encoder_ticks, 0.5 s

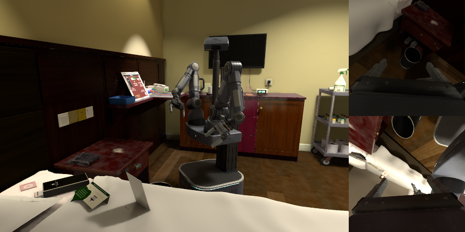R joints -6 -8 -3 146 52 35 35, 277 -64 217, 25 73 -63, -91 -5 -42, 110. L joints 83 6 -1 132 58 58 45, 246 400 132, 72 -29 -63, -16 -95 26, 110. Torso joints 269. Base. Camera 907 1510 559, -35 -91 -21, -93 36 -1
1980,1961,2019,3710,2638,2448,2446,110,2987,2119,2032,3549,2710,2708,2559,110,269,0,0,2048

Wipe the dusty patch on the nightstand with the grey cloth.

1980,1961,2019,3710,2639,2448,2445,110,2987,2119,2033,3550,2710,2708,2558,110,269,33,26,2258
